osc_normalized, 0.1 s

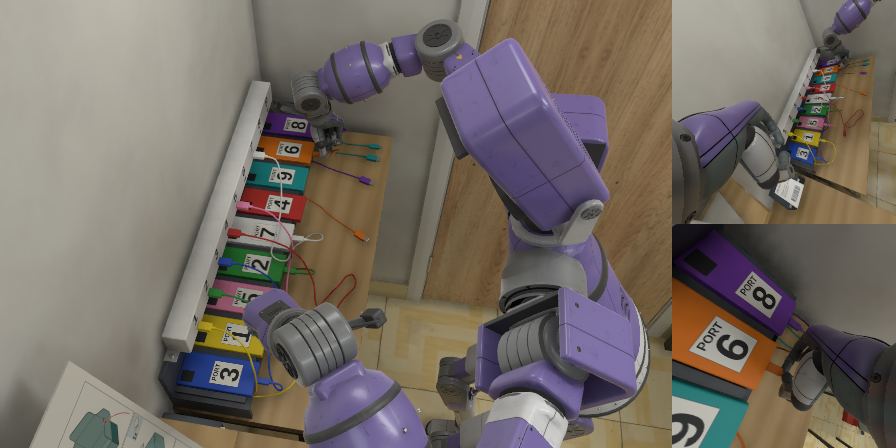R 454 -407 913, -16 42 -89, -17 -90 -40, 0, tips 14 39 107, 19 53 109, 7 45 62, -10 43 56. L 389 234 1264, 0 0 -100, -71 70 0, 5, tips 17 -32 106, 18 -62 108, 6 -43 74, -10 -41 66. Base. Camera 256 595 2078, 10 -57 -82, -98 -17 0

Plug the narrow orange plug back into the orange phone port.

[0.010, 0.002, -0.005, 0.000, 0.000, 0.000, 1.00, 0.000, 0.000, 0.000, 0.000, 0.000, 0.000, 0.000, 0.000, 0.000, 0.000, 0.000, 0.000, 0.000, 0.000, 0.000, 0.000, 0.000, 0.000, 0.89, 0.000, 0.000, 0.000, 0.000, 0.000, 0.000, 0.000, 0.000, 0.000, 0.000, 0.000, 0.000, 0.000, 0.000, 0.000]
